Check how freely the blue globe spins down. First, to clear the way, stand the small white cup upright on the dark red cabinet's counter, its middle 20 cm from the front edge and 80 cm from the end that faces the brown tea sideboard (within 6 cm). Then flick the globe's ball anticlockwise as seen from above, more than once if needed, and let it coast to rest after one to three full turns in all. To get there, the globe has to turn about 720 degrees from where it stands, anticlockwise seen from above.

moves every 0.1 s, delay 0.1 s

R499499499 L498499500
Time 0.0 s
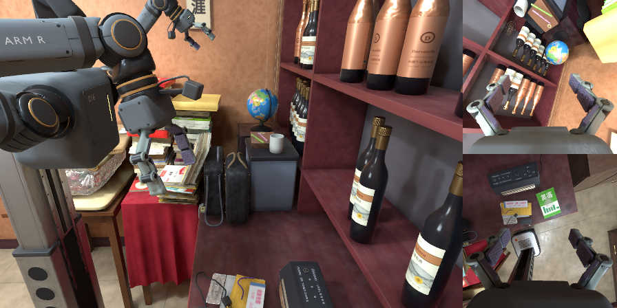C523 R474555350533594490473499404106e390508307 L469502549568568527439532572106e374518554

L499499500
L501500502498498499500
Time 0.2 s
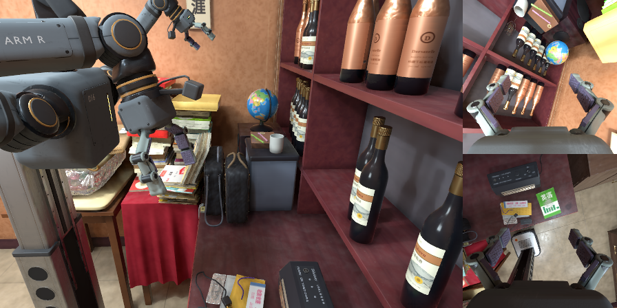C523 R474555350533594489473499404106e390508307 L469502549568568527439532572106e374517554

R498500500 L506501505495495497500
L512503509490492494500
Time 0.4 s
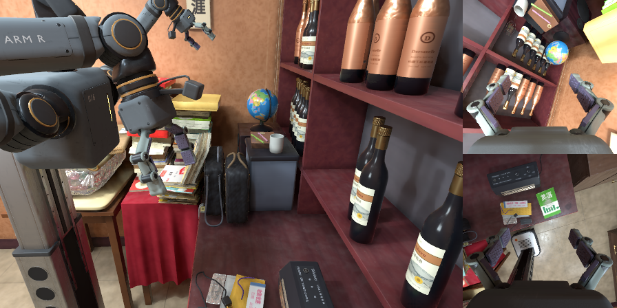C523 R474555349533594489473499404106e390508307 L470503549568568527438534570106e374518554

L519505513486488492500
L525508517481484490500
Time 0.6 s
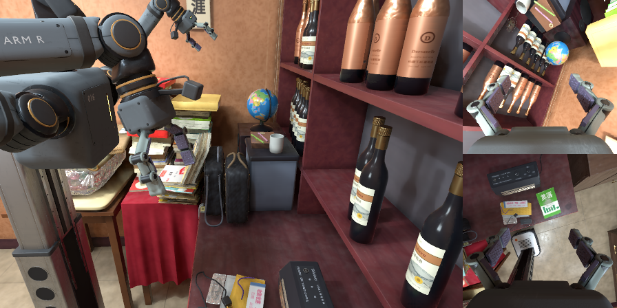C523 R473555349533594490473499404106e390508307 L473503551570567526436542564106e378521556

R499499500 L531513520477480489500
L536518521473477487500e543539508
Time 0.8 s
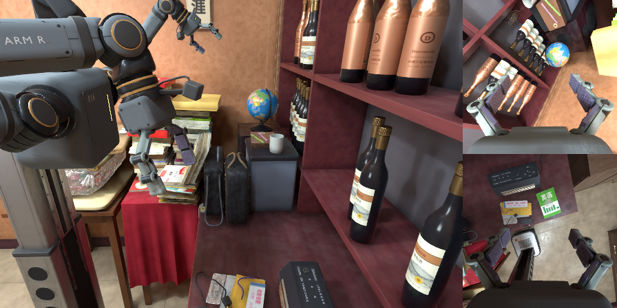C523 R474555350533594489473499404106e390508307 L478505555571566525432553551106e381524557

L542524522469474487500e551547505
L547532521465471487500e556550500
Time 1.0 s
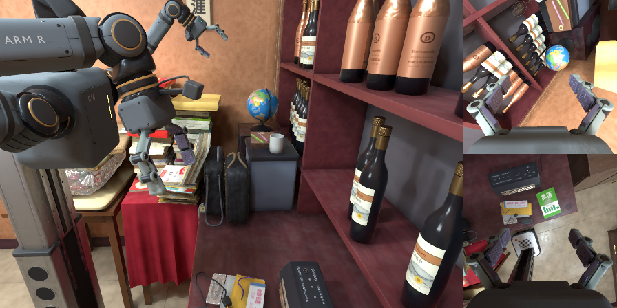C523 R473555350533594490473499404106e390508307 L485509558572565524431566531106e390531558

L552540519462468488500e555549494
L554549514460465489500e556551487
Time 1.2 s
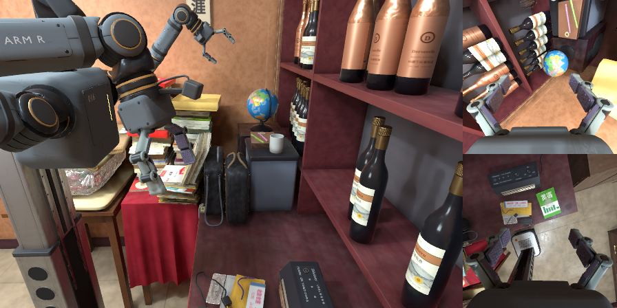C523 R474554350533594489473499404106e390508307 L493515562573565522433574504106e399539558

L555557507458463491500
L555564499458462493500
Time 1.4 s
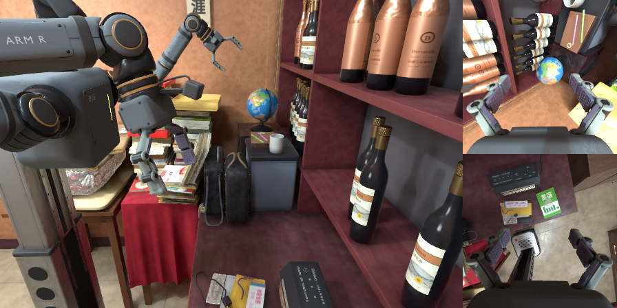C523 R474555350533594489473499404106e390508307 L503524565572566521440575472106e408548555

L554570490458461495500
L552575480460461497500
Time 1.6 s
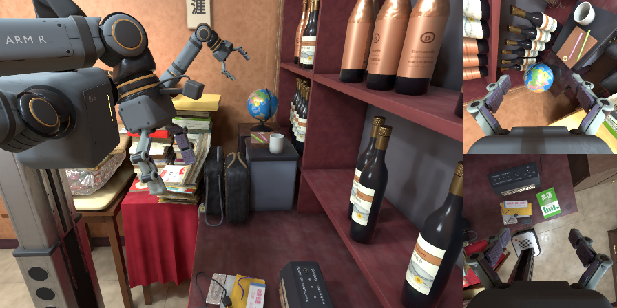C523 R474554350533594489473499404106e390508307 L512535564570569520452566443106e417556550

L549577471462461499500
L544576463465463501500
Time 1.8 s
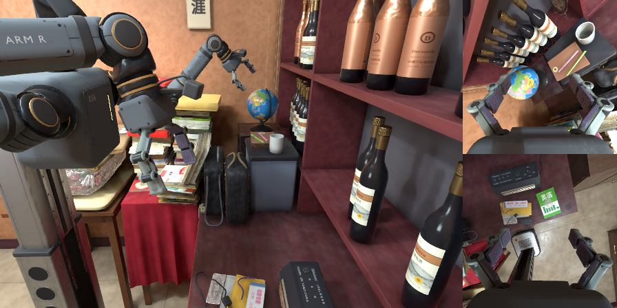C523 R474554350533594489473498404106e390508307 L521548561566572519468551420106e425564543

L538573456468465502500
L531568452472467504500
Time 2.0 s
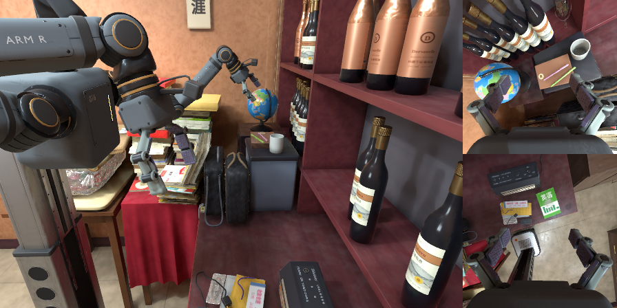C523 R474555350533594489473498404106e390508307 L528561554562577518485533407106e432570535

L525561450476470504500
L519553451480474505500
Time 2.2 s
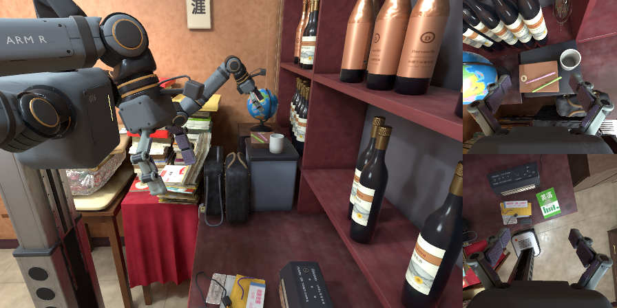C523 R474555350533594489473498404106e390508307 L533572546557581516502518402106e437575527

L514544455484478504500
L510535461488482504500
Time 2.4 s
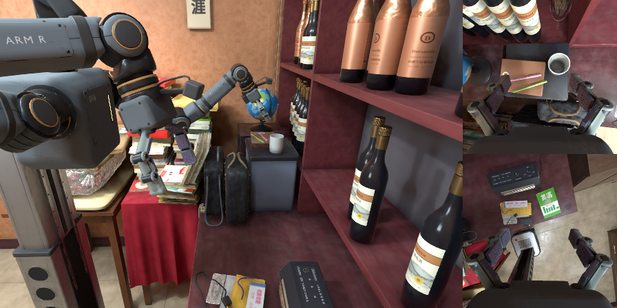C523 R474555350533594489473498404106e390508307 L536580538552584515516508402106e440579519

L506527469491486503500
L504518478494491502500
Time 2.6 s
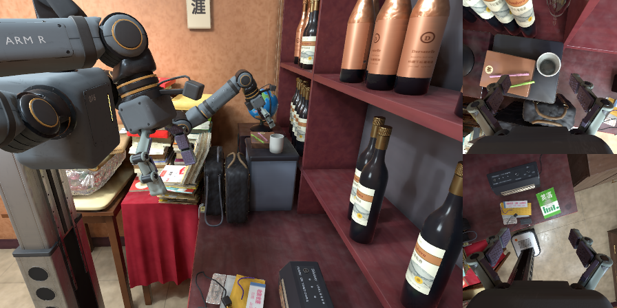C523 R474555349533594489473499404106e390508307 L538585533549586515525503403106e442581514

L501510487496495501500
hold
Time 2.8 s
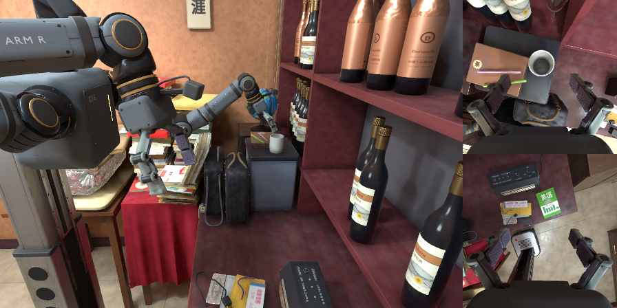C523 R474555349533594489473499404106e390508307 L538588530548586515529501404106e442581512

hold
hold
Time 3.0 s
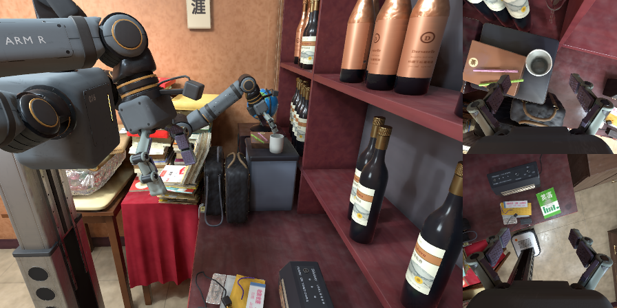C523 R474555350533594489473499404106e390508307 L538588529548587515529500404106e442582511

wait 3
L498498501
hold
hold
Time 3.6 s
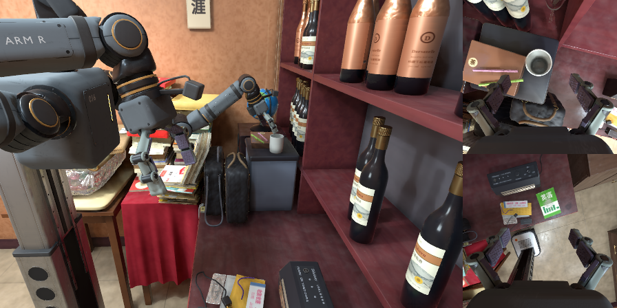C523 R474555350533594490473499404106e390508307 L538588529548587514529500404106e442581512

hold
L503509502500500500488
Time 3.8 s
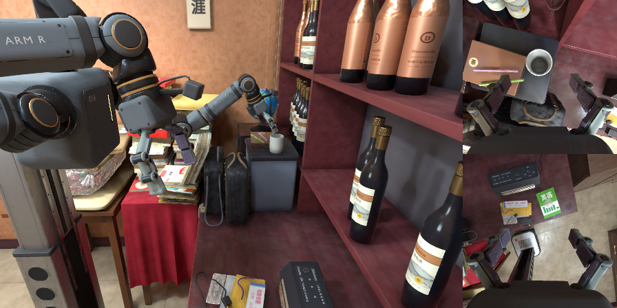C523 R474555350533594490473499404106e390508307 L538588529548587514529500404106e442581512

L509519504500500500480
L514528505
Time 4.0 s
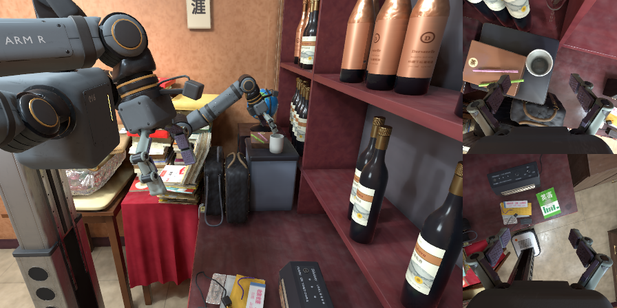C523 R474555350533594489473499404106e390508307 L539590530548587514529500404106e442582511

L516531506500500500478
L515530505
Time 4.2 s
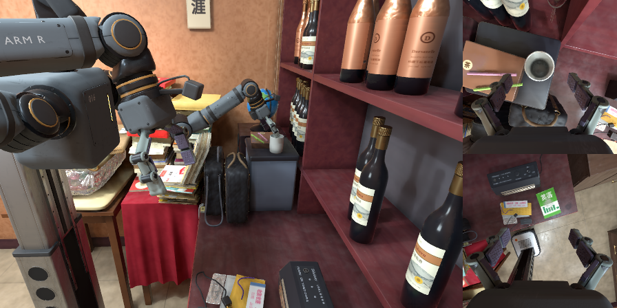C523 R474555350533594489473499404106e390508307 L542596531547587514529500404090e443582510

L513526505
L511521504
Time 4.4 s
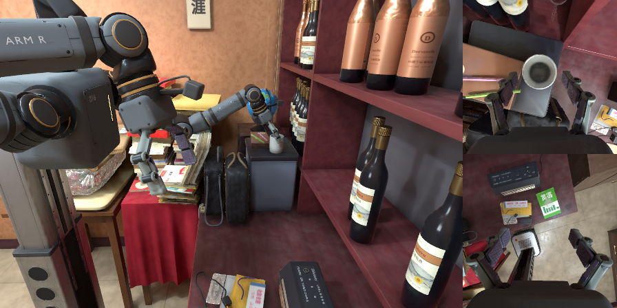C523 R474555350533594489473499404106e390508307 L545601532547587514529500404084e443581510

L508516503
L505509502
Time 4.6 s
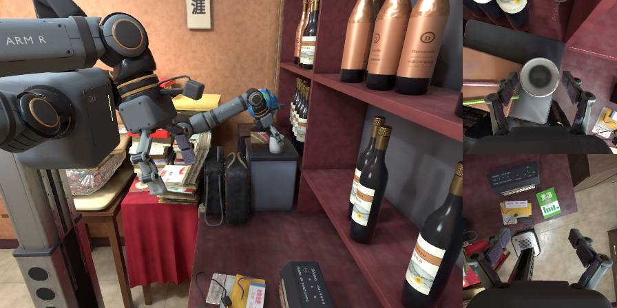C523 R474555350533594489473499404106e390508307 L547604532547587514529500404084e444581509

hold
hold
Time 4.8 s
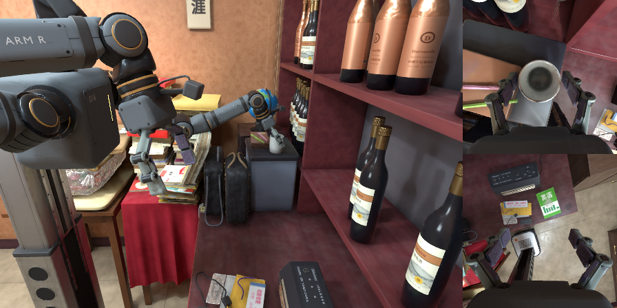C523 R474555350533594489473499404106e390508307 L547605533547587514529500404084e444581509

L499500500500500499469
hold
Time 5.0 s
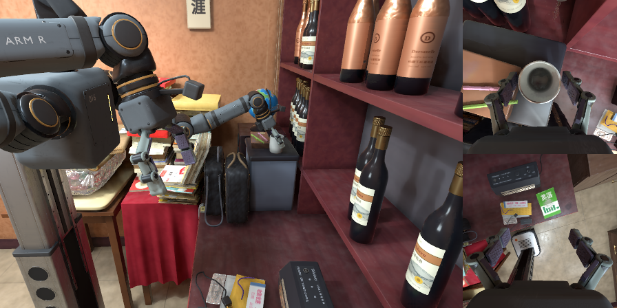C523 R474555350533594490473499404106e390508307 L548605533548587514529500404084e444581509

L498499500
hold
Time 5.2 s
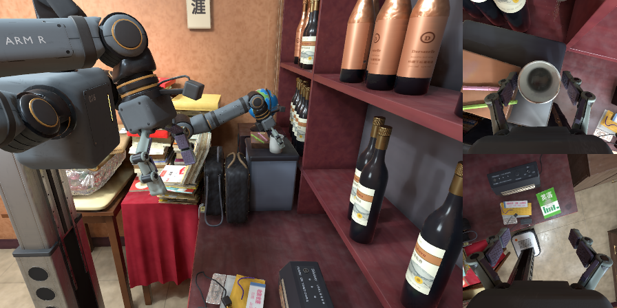C523 R474555350533594490473499404106e390508307 L548605532548586514529500404077e444581509

hold
hold
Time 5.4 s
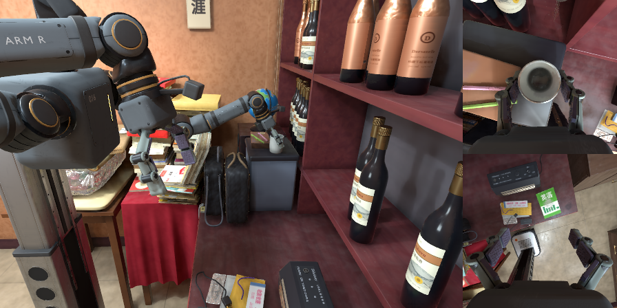C523 R474555350533594490473499404106e390508307 L547605532548586514529500404060e444581509

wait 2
L499498500
L499491500500500500490
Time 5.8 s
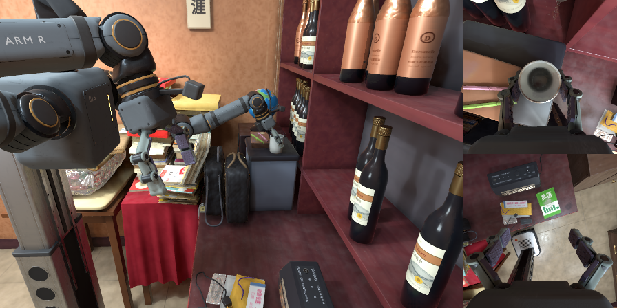C523 R474555350533594490473499404106e390508307 L547605532548586514529500404060e444581509

L499483500
L499475500
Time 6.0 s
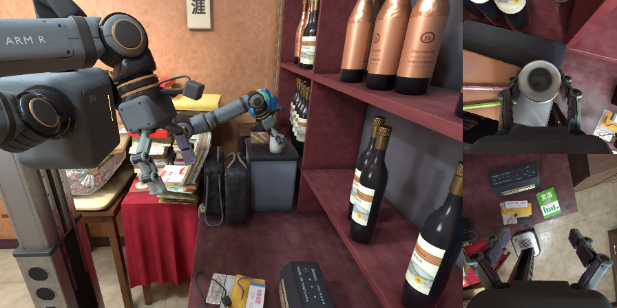C523 R474555350533594489473499404106e390508307 L548603532548586514529500404060e444580509

L498472500
L498479500
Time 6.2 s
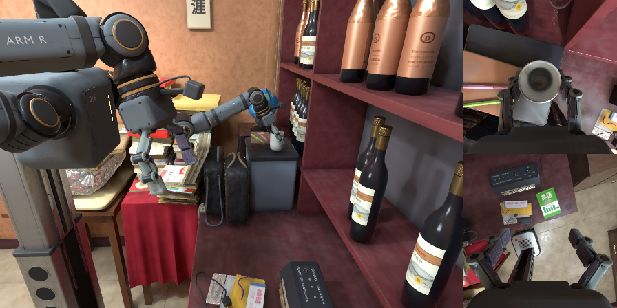C523 R474555350533594489473499404106e390508307 L548599532548587514529500404060e445579509

hold
hold
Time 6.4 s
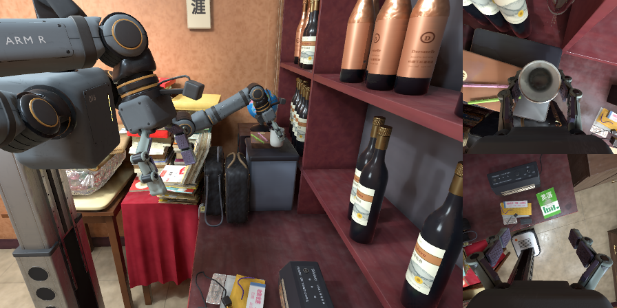C523 R474555350533594489473499404106e390508307 L547596532548586514529500404060e446578509

L499498501
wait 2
L497499490500504500500
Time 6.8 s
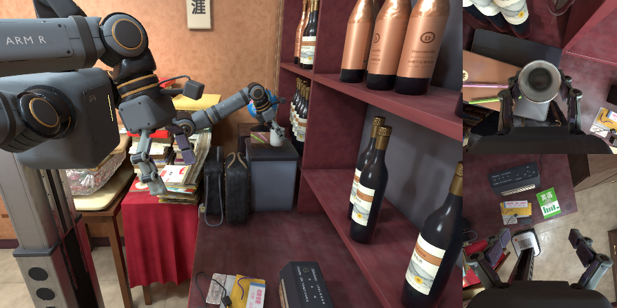C523 R474555350533594489473499404106e390508307 L548596533548587514529500404060e446578509

L496500480500508500500
L494502467500513500500
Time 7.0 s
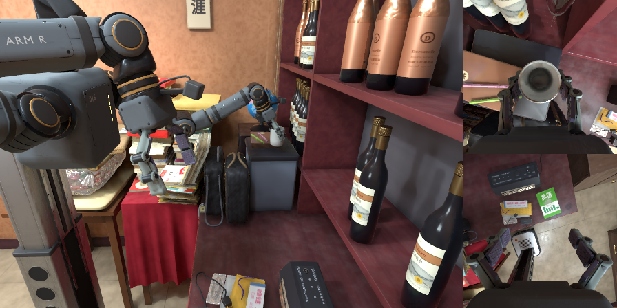C523 R474555350533594489473499404106e390508307 L547596531548587513527500404060e446579509

L493503458500517500500
L492506449500520500500
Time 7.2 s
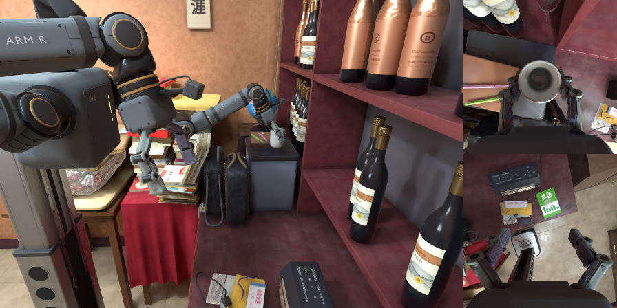C523 R474555350533594489473499404106e390508307 L547597526549586510519500402060e445581507

L491510443500522500500
L491514439499523500500
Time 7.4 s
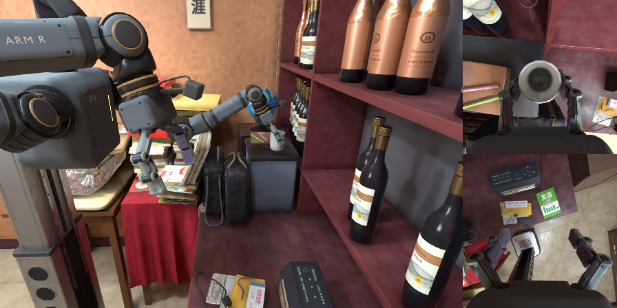C523 R474555350533594489473499404106e390508307 L546598517550586504508501400060e444584504

L491519436499523500500
L491526437499521501500
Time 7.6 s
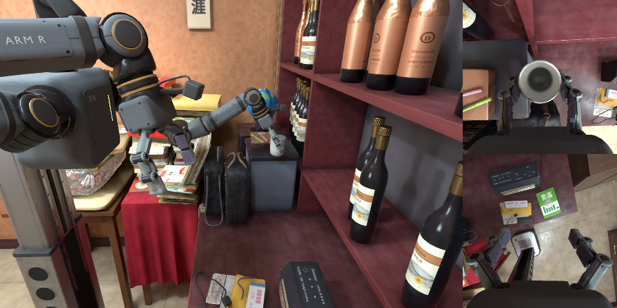C523 R474555350533594489473499404106e390508307 L544601507550586498495500400060e442587499

L491533439499518500500
L492540444500514500500
